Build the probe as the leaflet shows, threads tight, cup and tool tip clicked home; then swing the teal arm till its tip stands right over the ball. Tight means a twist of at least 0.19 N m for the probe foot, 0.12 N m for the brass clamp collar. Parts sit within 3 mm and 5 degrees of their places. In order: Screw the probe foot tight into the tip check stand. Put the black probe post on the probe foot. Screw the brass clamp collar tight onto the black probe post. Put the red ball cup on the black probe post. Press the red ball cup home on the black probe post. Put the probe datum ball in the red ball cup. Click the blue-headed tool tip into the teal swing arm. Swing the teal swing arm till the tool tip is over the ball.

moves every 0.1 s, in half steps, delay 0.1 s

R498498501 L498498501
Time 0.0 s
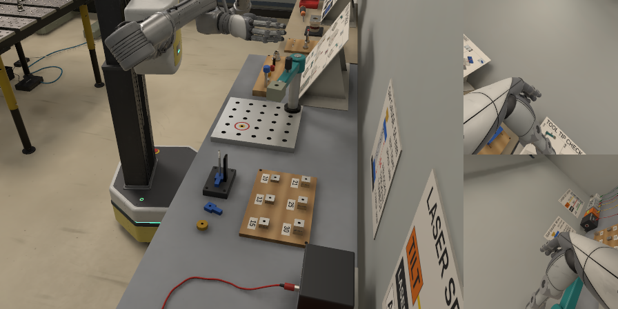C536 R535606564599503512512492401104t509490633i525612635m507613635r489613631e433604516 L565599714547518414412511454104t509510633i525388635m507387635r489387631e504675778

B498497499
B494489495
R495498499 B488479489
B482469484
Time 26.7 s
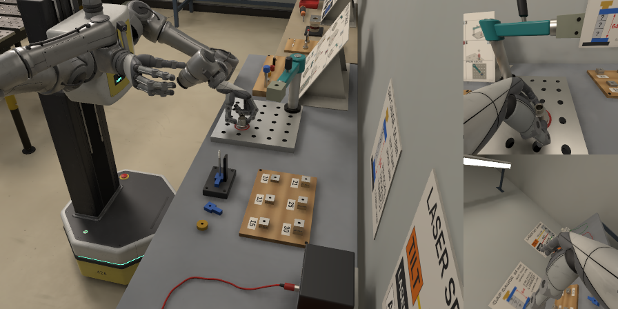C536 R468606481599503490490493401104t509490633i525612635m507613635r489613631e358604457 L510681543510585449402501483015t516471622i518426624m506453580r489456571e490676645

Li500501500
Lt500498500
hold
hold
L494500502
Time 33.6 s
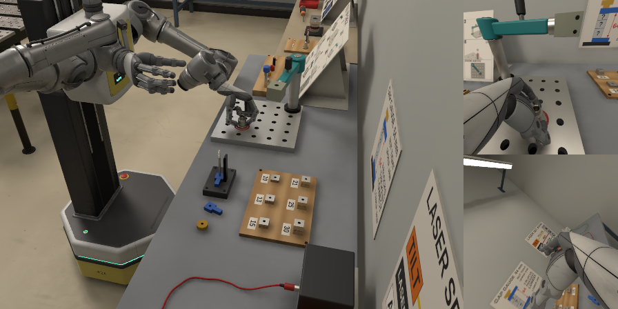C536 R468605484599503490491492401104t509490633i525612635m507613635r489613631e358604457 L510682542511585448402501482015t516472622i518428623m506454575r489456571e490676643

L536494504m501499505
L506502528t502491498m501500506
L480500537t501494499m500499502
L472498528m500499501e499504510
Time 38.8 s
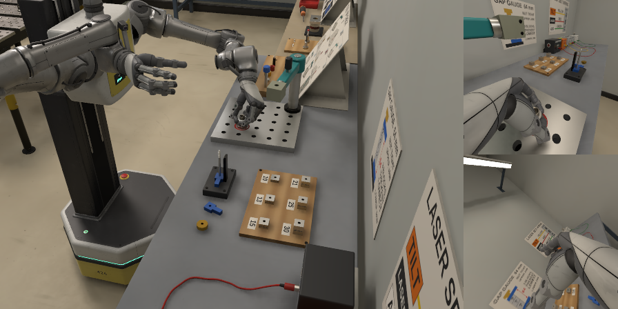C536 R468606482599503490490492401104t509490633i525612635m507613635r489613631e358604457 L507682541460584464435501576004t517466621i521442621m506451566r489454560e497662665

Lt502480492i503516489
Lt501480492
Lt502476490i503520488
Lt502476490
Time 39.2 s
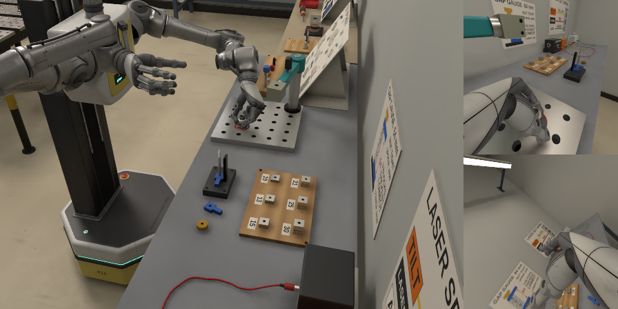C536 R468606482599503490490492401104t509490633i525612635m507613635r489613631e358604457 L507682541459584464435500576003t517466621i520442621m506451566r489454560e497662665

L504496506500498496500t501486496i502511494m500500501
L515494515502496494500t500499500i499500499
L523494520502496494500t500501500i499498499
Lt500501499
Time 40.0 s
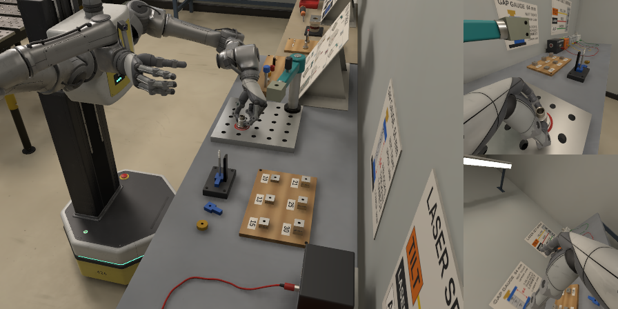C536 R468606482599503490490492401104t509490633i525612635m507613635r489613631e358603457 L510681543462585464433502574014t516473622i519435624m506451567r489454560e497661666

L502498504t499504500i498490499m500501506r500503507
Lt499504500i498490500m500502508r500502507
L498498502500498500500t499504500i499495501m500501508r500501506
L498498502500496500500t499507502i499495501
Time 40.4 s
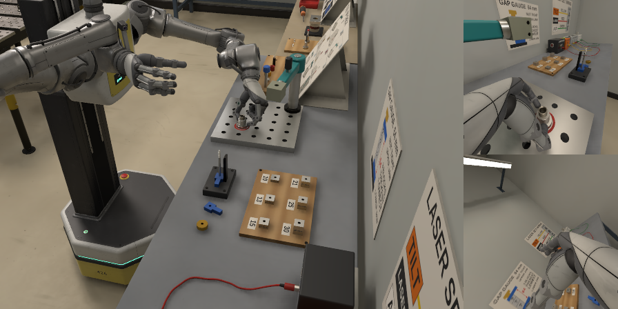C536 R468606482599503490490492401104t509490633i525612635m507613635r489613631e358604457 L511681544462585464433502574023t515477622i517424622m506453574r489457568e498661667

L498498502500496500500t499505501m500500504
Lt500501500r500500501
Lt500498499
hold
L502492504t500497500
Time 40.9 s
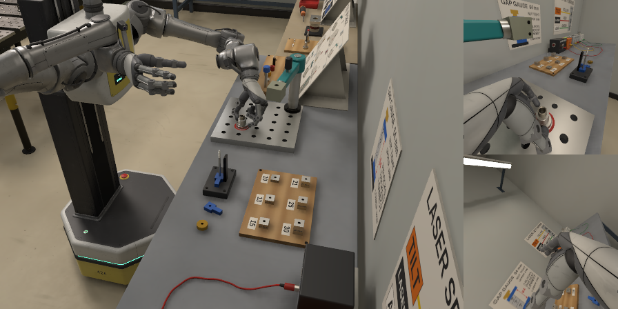C536 R468606482599503490490492401104t509490633i525612635m507613635r489613631e358604457 L511681543463585464431501573028t515481622i517420623m506453580r489457571e497661666

L507480510
L513464519t500499500
L518450525500498500500
L524444536500492500500
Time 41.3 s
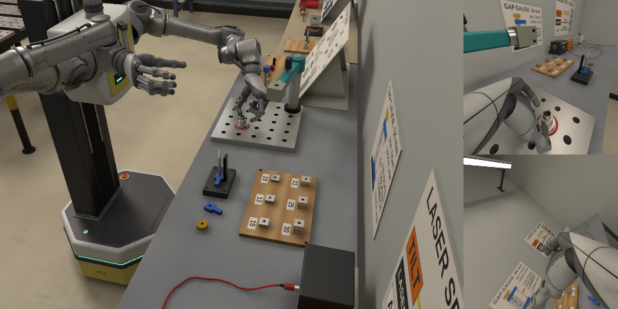C536 R468606482599503490490492401104t509490633i525612635m507613635r489613631e358604457 L513676546463585463431502573026t515479622i517420623m506453580r489457571e498659668

L529440550500486500500
L532440566500482500500
L531446580500478500500
L530456592500472500500
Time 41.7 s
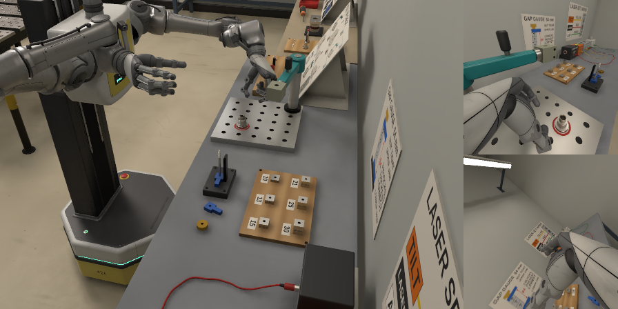C536 R468606482599503490490492401104t509490633i525612635m507613635r489613631e358604457 L520664557468585459423502564026t515479622i517420623m506453580r489457571e499652676

L528466600500468502500
L525474606500466502500e477482585
L523484608502464500500
L521490608502462500500
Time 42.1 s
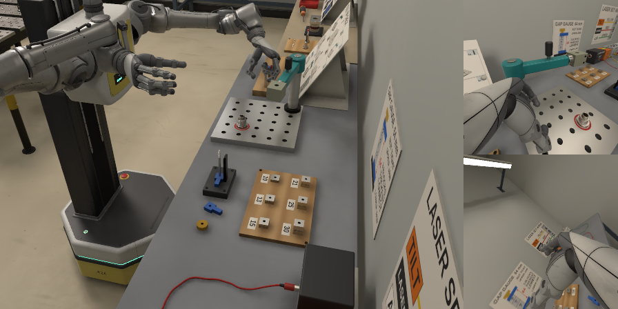C536 R468606482599503490490492401104t509490633i525612635m507613635r489613631e358604457 L525658575476585453412501547026t515479622i517420623m506453580r489457571e495648693

L519496605502462502500
L517498603502462502500
L516504601502462500500
L514506601502462500500
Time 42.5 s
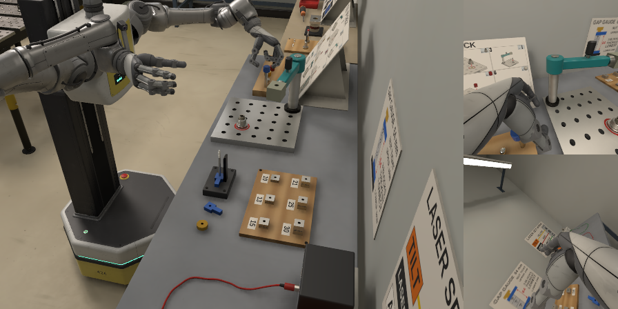C536 R468606482599503490490492401104t509490633i525612635m507613635r489613631e358604457 L531656600492585448401501516026t515479622i517420623m506453580r489457571e487647710

L514508601502462500500
L514508601502462500500e454488561
L513510603502462502500
L513510605502462502500
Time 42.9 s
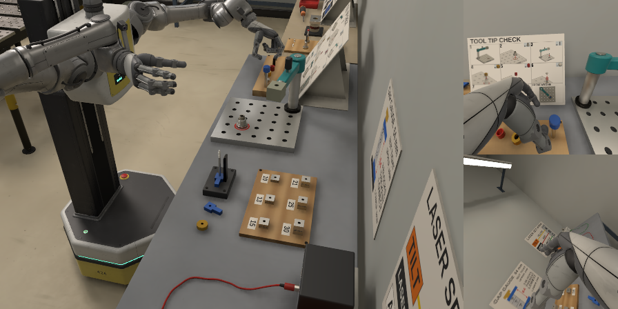C536 R468606482599503490490492401104t509490633i525612635m507613635r489613631e358604457 L535658622507585449401501488026t515479622i517420623m506453580r489457571e477645723

L515510607502462500500
L517510609502464500500
L515510609502466500500
L515516605500470500500e445478543
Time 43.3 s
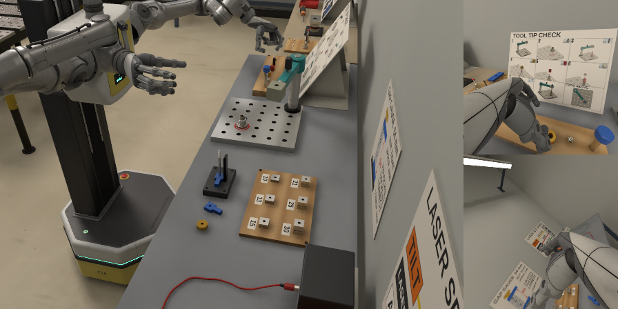C536 R468606482599503490490492401104t509490633i525612635m507613635r489613631e358604457 L539660645520586452408500462026t515479622i517420623m506453580r489457571e466642735

L514528597500474500500e450478537
L511536577502480500500
L505538544502486500500
L503528518502492500500
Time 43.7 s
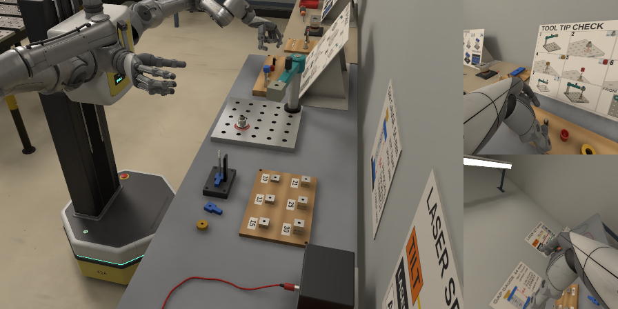C536 R468606482599503490490492401104t509490633i525612635m507613635r489613631e358605457 L542666663527586456415500448026t515479622i517420623m506453580r489457571e455638743

L500516506
hold
L496498500
hold
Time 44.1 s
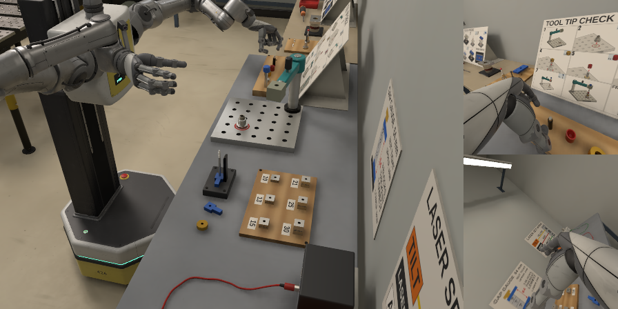C536 R468606482599503490490492401104t509490633i525612635m507613635r489613631e358604457 L542670665528586458417500445026t515479622i517420623m506453580r489457571e454639744

hold
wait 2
L500504498t500497500i500503500
L502512494t501496500i501504500
L505520490t501496500i501504500
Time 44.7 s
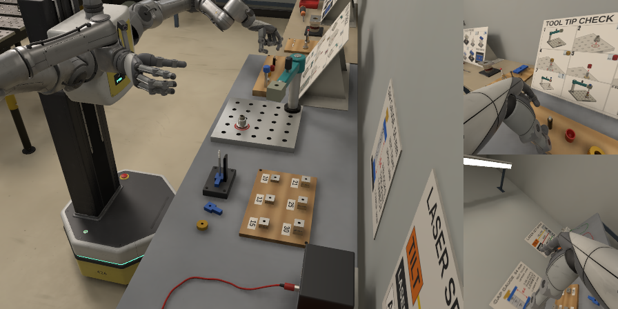C536 R468606482599503490490492401104t509490633i525612635m507613635r489613631e358604457 L542670665528586458417500445025t515478622i517421623m506453580r489457571e454640744

L507524488t501496500i501504500
L509526489t501496500i500504500
L507524488500498500500t501496500i500504500
L505520490t501496500i500504500
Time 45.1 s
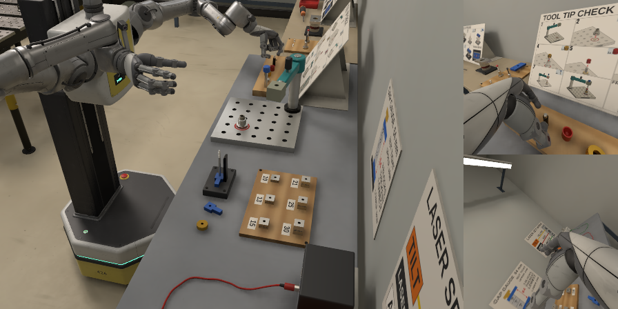C536 R468606482599503490490492401104t509490633i525612635m507613635r489613631e358604457 L544675662528586458417500445017t516473622i518426623m506453580r489457571e456645742

L503514492t501496500i501504500
L500508496t501496500i501504500
Lt501496500i500504500
Lt501496500i500504500
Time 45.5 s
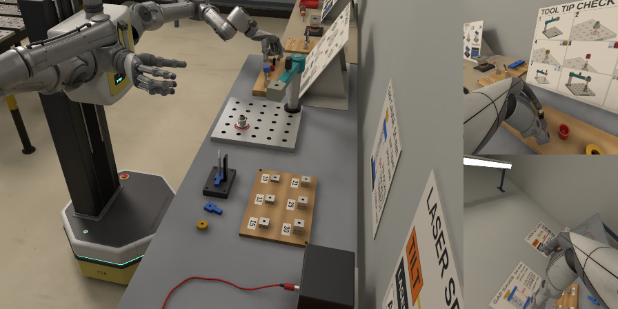C536 R468606482599503490490492401104t509490633i525612635m507613635r489613631e358604457 L545679661528586458417500444011t517468622i518430623m506453580r489457571e458648740

Lt501496500i500504500
Lt500496500i500505500
Lt500496500i500505500
Lt500501500i501505500
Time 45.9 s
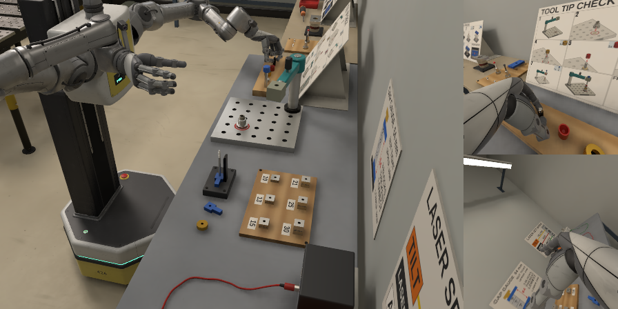C536 R468606482599503490490492401104t509490633i525612635m507613635r489613631e358604457 L545679661528586458417500444004t517464622i519434624m506453580r489457571e458648740

Li501505500
L500498502t500496499i500503498
Lt501490497i501505496m500500498r500499498
Lt502486496i502509495m500500496r500500497
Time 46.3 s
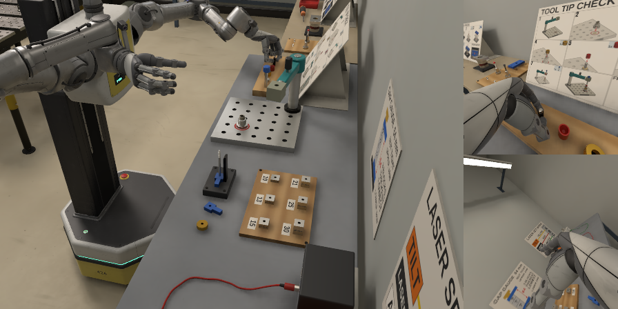C536 R468606482599503490490492401104t509490633i525612635m507613635r489613631e358604457 L545679661528586458417500444002t517464622i519439624m506453580r489457571e458648740

Lt502487496r500500497
Lt501488496i501510495m500500497r500500497
Lt501488496m500500497r500500497
L500494500t501488496m500500497r500500497
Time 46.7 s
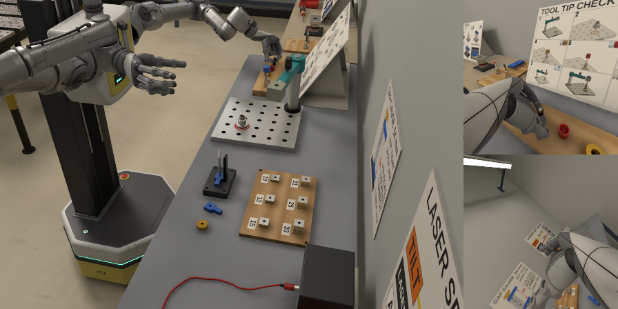C536 R468606482599503490490492401104t509490633i525612635m507613635r489613631e358604457 L545679661528586458417500444000t518462622i520439623m506453575r489456567e458648740

L500482500t502488495m500500497r500499497
L498466502t502488495m500500497r500499497
L498454502
L498448500t502488495m500500497r500499498
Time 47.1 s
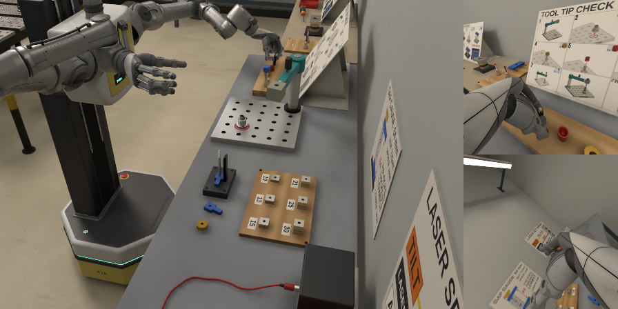C536 R468606482599503490490492401104t509490633i525612635m507613635r489613631e358604457 L545676661528586458417500444000t518462622i519439623m507453571r489456563e458647740

L496438496500502500500e508466497
L495430490500506500500e512458495
Re502498502 L491430479500508500500t502488496m500498499r500499499
L486436465500510500500
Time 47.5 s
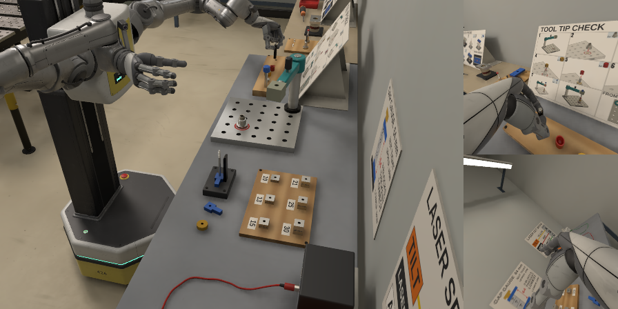C536 R468605482599503490490492401104t509490633i525612635m507613635r489613631e358604457 L545663660528586458416500446000t518462622i519439623m507453569r489455561e460639740

L483438447500512500500
L480452433500514502500
L475458418500518500500
L472468406500520500500
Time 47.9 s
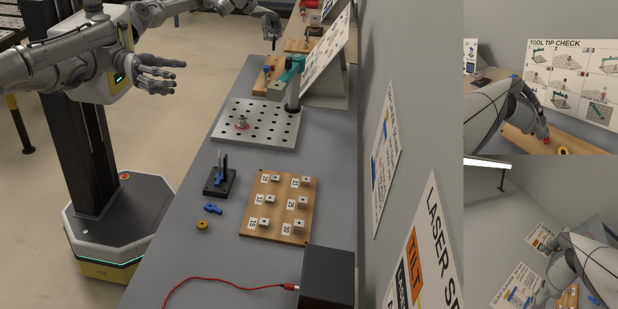C536 R468606482599503490490492401104t509490633i525612635m507613635r489613631e358604457 L542651649524586455412500453000t518461622i519439623m507451568r489454561e467635735

L468478398500522500500
L469484394498524500500
L469490394498526500500
L467496394500528500500
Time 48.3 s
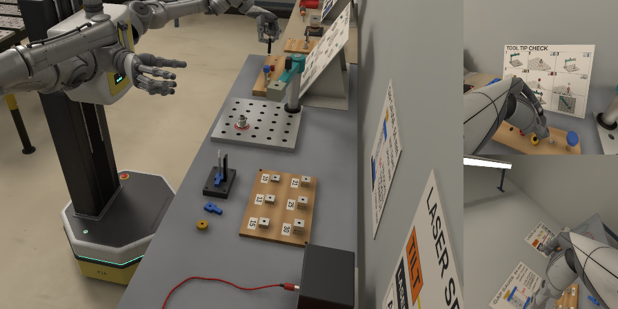C536 R468606482599503490490492401104t509490633i525612635m507613635r489613631e358604457 L535646627516586452405500467000t518461622i519439623m507451568r489454561e479637722

L467502394500528500500
L469504394498528500500e543510427
L469506394498528500500e539510426
L467506394498528498500e535512426
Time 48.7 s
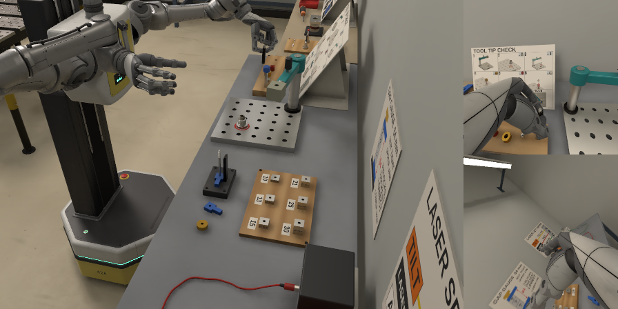C536 R468606482599503490490492401104t509490633i525612635m507613635r489613631e358603457 L529646604506587450401500487000t518461622i519439623m507451568r489454561e490640707

L469508394498526498500
L469506394498526500500
L469508396498526500500
L467508396498524500500
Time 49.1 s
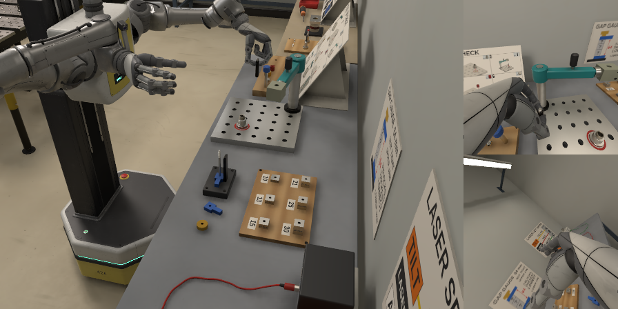C536 R468606482599503490490492401104t509490633i525612635m507613635r489613631e358603457 L522648580497587450400500507000t518461622i519439623m507451568r489454561e497642689

L467508394498522500500
L469512396498520500500t502488495i502509496e513502415
L472520404498516500500
L475530416498514500500
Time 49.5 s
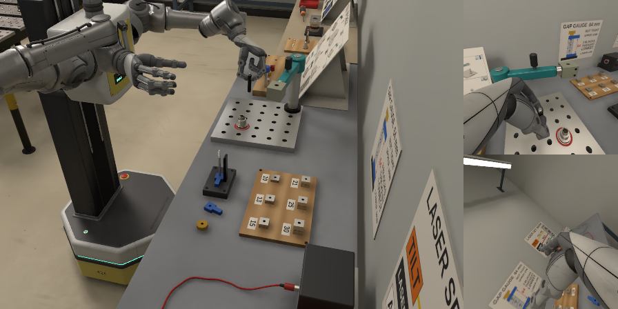C536 R468606482599503490490492401104t509490633i525612635m507613635r489613631e358604457 L515651557488587452403500524000t518461622i519439623m507451568r489454561e501643670

L483534447498510498500
L492534475
L498522496498502500500
hold
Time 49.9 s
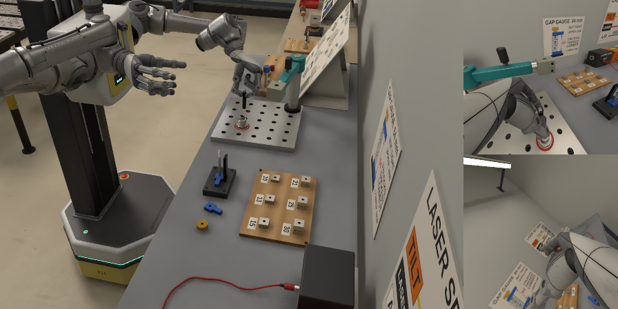C536 R468606482599503490490493401104t509490633i525612635m507613635r489613631e358604457 L511658544485587453405501531000t518461622i520439623m507451568r489454561e501647660

L500498504498500500500
hold
hold
hold
hold
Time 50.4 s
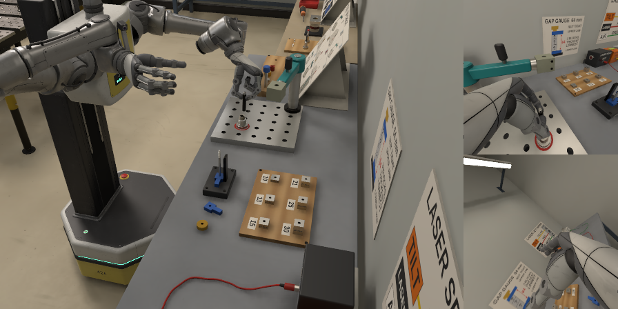C536 R468606482599503490490492401104t509490633i525612635m507613635r489613631e358604457 L511659543484586452405501532000t518461622i520439623m507451568r489454561e501648660

L498498502
hold
L498502502502500506500
L498506502503500510500
L500508502505500512500
L500508504505500512500
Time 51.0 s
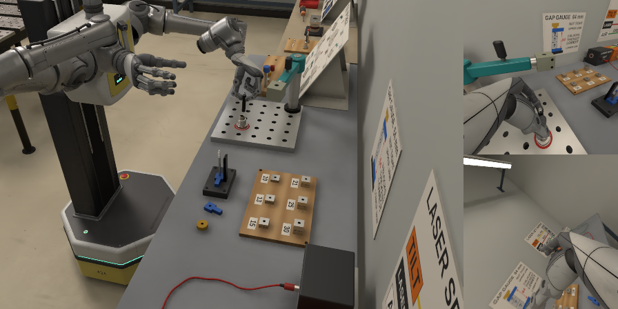C536 R468606482599503490490492401104t509490633i525612635m507613635r489613631e358604457 L511660543482586453405498532000t518461622i520439623m507451568r489454561e501648660

L500508504505500512500
L498510502505500510500
L500510502504500506500
L500508502
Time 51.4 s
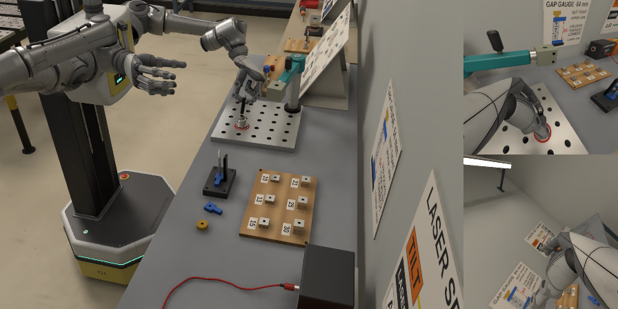C536 R468606482599503490490492401104t509490633i525612635m507613635r489613631e358604457 L511662544473586457406487532000t518461622i520439623m507451568r489454561e501647658

L498508504
L498508504
L498508502
L498508502
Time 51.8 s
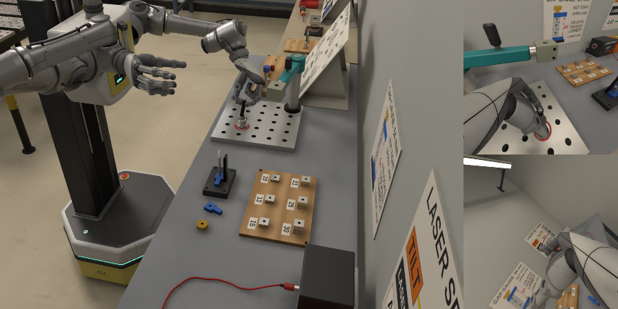C536 R468606482599503490490492401104t509490633i525612635m507613635r489613631e358604457 L511665544472586457406486532000t518461622i520439623m507451568r489454561e501649658

L498510502
L498508504
L498508504
L498508502
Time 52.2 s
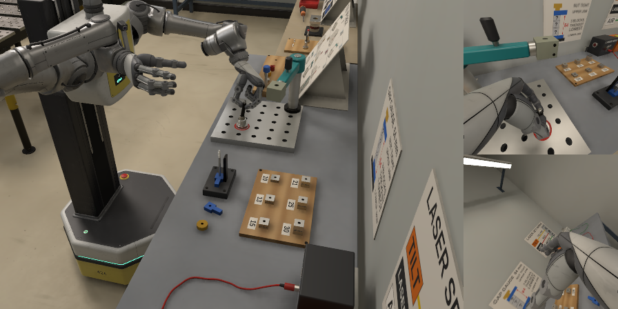C536 R468606482599503490490492401104t509490633i525612635m507613635r489613631e358604457 L511667544472586457406486532000t518461622i520439623m507451568r489454561e500650659

L498512502
L500514502
L500498502500500500500
L502494502t503488496i500508497
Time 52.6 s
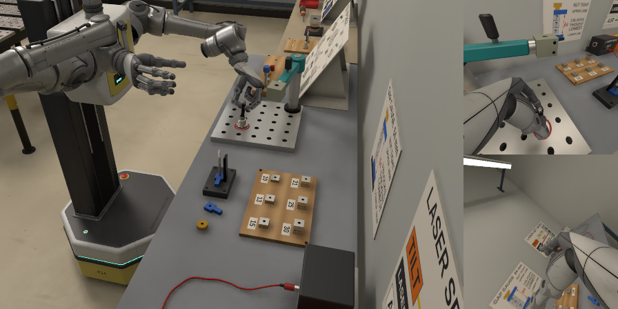C536 R468606482599503490490492401104t509490633i525612635m507613635r489613631e358604457 L510668544473586457406486532000t518461621i520439623m507451568r489454561e500651659

hold
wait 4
L502500502
L502502502
L500506502
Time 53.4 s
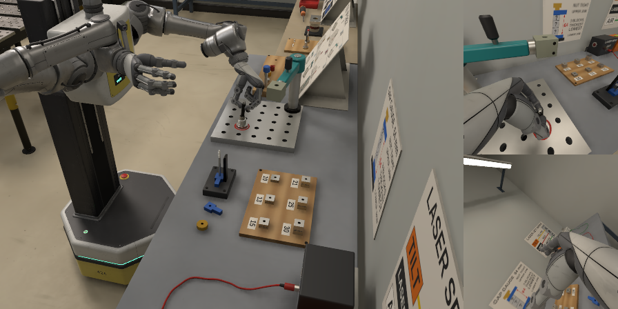C536 R468606482599503490490492401104t509490633i525612635m507613635r489613631e358604457 L510668544473586457406486532000t518462622i519439623m507451568r489454561e500651659

L500510502
L502514502
L500498502
hold
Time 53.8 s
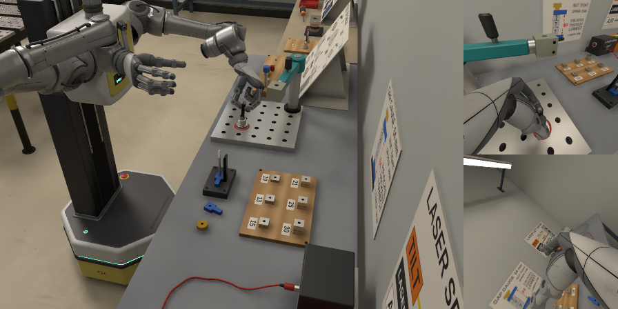C536 R468606482599503490490492401104t509490633i525612635m507613635r489613631e358604457 L510669544473586457406486532000t518462621i519439623m507451568r489454561e500652659

hold
hold
hold
L502496502
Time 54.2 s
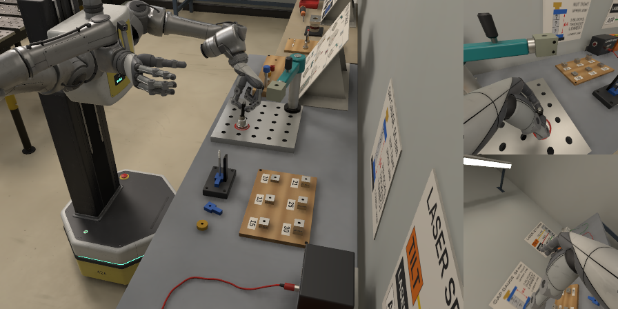C536 R468606482599503490490492401104t509490633i525612635m507613635r489613631e358604457 L510668543473586457406486532000t518461622i519439624m507451568r489454561e500651659

L502490502
L502480502
L502468502
L502460504
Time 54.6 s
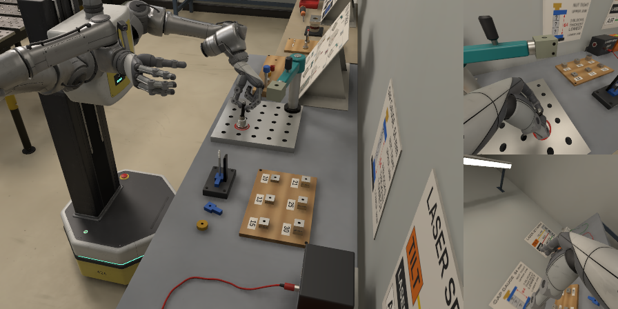C536 R468606482599503490490492401104t509490633i525612635m507613635r489613631e358604457 L510667543472586457406486532000t518461622i519439624m507451568r489454561e500651658

L502458504
L502464506t501490497i502508496
L502476504t500493498
Lt500493498
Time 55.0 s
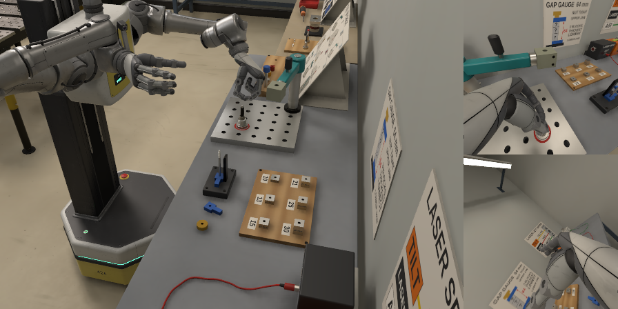C536 R468606482599503490490492401104t509490633i525612635m507613635r489613631e358604457 L511659544473586457406486532000t519454620i520444621m507451568r489454561e501646658

Lt500502502i499499502m500502512r500503511
Lt500500502i499501502
Lt500502501i499499501
L499498508t499500500i500501499r500500502
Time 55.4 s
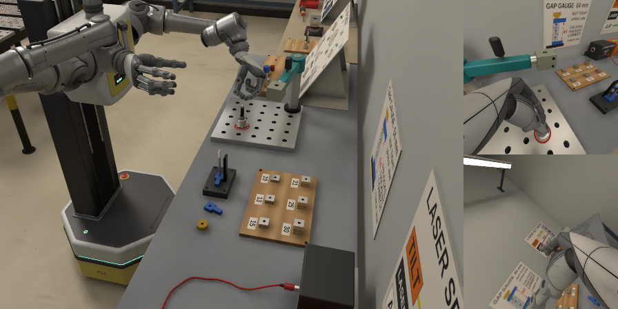C536 R468606482599503490490492401104t509490633i525612635m507613635r489613631e358604457 L511659543473586457406486532000t519456622i520443624m507453579r489457571e501645657

L503496520500498500500t498508502i498492502
L507494541500496500500t497518503i497478504
L514492565500492498500t496524503i497472504
L519490585500488498500t496520502
